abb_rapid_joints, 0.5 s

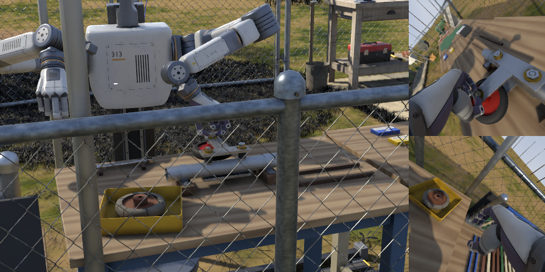R joints 99 47 -80 101 -111 82 -127, 609 -205 223, 0 0 -100, 100 0 0, 45, tips 15 17 124, 24 76 126, 6 77 125, -10 40 66, -21 39 59. L joints 116 32 -120 115 92 -103 161, 465 212 102, 0 0 -100, -7 -100 0, 7, tips 17 -30 107, 18 -61 108, 6 -43 74, -10 -40 66, -22 -39 60. Torso joints 594. Base. Camera 2090 -86 651, -94 16 -31, 17 98 -2
T_ROB_R: MoveAbsJ [98.7,47.4,-80.4,100.9,-110.9,82.4,-126.6], vmax, fine, tool0;
T_ROB_R: g_MoveTo 44.6;
T_ROB_R: Set_thumb [14.7,16.8,124.1];
T_ROB_R: Set_index [23.7,76.2,125.6];
T_ROB_R: Set_middle [6.2,76.7,124.9];
T_ROB_R: Set_ring [-9.8,40.0,65.9];
T_ROB_R: Set_little [-21.3,38.8,59.3];
T_ROB_L: MoveAbsJ [115.7,31.9,-119.8,114.8,92.2,-102.7,161.2], vmax, fine, tool0;
T_ROB_L: g_MoveTo 6.6;
T_ROB_L: Set_thumb [17.1,-30.4,106.5];
T_ROB_L: Set_index [17.9,-61.0,108.2];
T_ROB_L: Set_middle [5.8,-42.9,73.7];
T_ROB_L: Set_ring [-10.1,-40.2,65.7];
T_ROB_L: Set_little [-21.8,-38.7,59.6];
Set_torso [593.9];
Set_base [0.0,0.0,0.0];

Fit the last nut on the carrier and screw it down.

T_ROB_R: g_MoveTo 44.5;
T_ROB_R: Set_thumb [14.8,16.9,124.2];
T_ROB_R: Set_middle [6.3,76.6,124.9];
T_ROB_R: Set_ring [-9.8,40.1,65.2];
T_ROB_R: Set_little [-21.0,38.9,58.5];
T_ROB_L: MoveAbsJ [120.8,45.9,-124.2,131.8,65.1,-84.3,119.2], vmax, fine, tool0;
T_ROB_L: g_MoveTo 0.0;
T_ROB_L: Set_thumb [18.2,-37.1,103.4];
T_ROB_L: Set_index [19.4,-53.4,104.9];
T_ROB_L: Set_middle [6.0,-42.9,69.1];
T_ROB_L: Set_ring [-10.1,-40.3,60.6];
T_ROB_L: Set_little [-20.6,-39.7,56.5];
Set_base [0.0,0.1,0.0];
